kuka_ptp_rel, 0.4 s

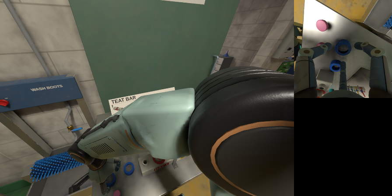R joints -45 7 116 -11 49 56, 280 281 46, 0 0 -100, 100 -7 0, 67, tips 0 -41 146, 36 20 147, -36 21 146. Torso joints 127. Base. Camera 71 178 575, 77 -29 -56, -36 -93 0

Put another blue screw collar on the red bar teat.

PTP_REL {A1 0.39, A2 1.87, A3 0.98, A4 -0.48, A5 -2.88, A6 0.37}
GRIP(51.5)
SET_thumb({thumb_x 0.0, thumb_y 4.7, thumb_z 0.1})
SET_index({index_x -3.4, index_y -1.8, index_z 0.3})
SET_middle({middle_x 2.4, middle_y -0.8, middle_z 0.1})
